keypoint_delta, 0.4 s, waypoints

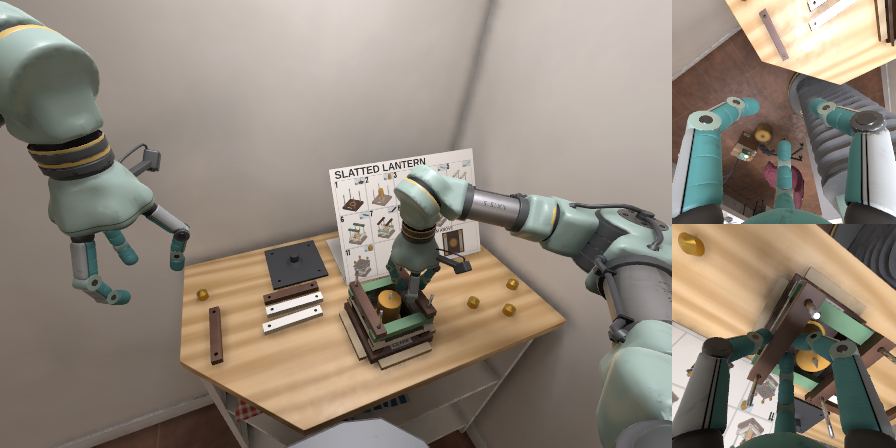R 160 494 414, 7 100 -1, -93 6 -36, 25, tips 0 -25 147, 14 12 145, -13 12 145. L -256 285 270, 0 100 0, 93 0 36, 63, tips 0 40 147, 35 -20 147, -34 -20 147. Base. Camera 601, 0 61 79, 100 0 0

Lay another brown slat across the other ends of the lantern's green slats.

R439440514516500507484502494t500494500i510503501m489503501 L500500500504500501496500498t500501500i500500500m500500500 B500500500
